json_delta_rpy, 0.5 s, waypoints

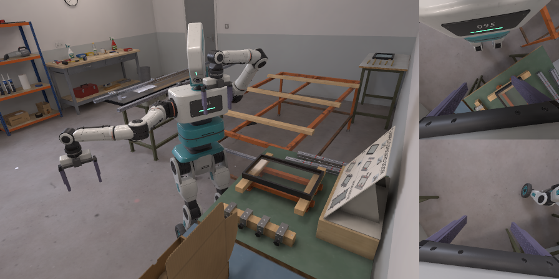R 204 -707 129, 0 0 -100, 0 100 0, 128. L 304 -14 390, 0 0 -100, 0 100 0, 128. Base. Camera 1417 -604 880, -80 38 -47, 46 89 -5

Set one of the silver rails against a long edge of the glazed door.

{"right": {"position": {"x": -0.5, "y": -0.9, "z": -1.0}, "rotation": {"roll": 0.1, "pitch": 0.1, "yaw": 0.0}}, "left": {"position": {"x": 0.4, "y": -1.2, "z": -0.3}, "rotation": {"roll": 0.1, "pitch": 0.2, "yaw": 0.0}}, "base": {"forward": 106.9, "left": -12.2, "turn_left": -13.1}}
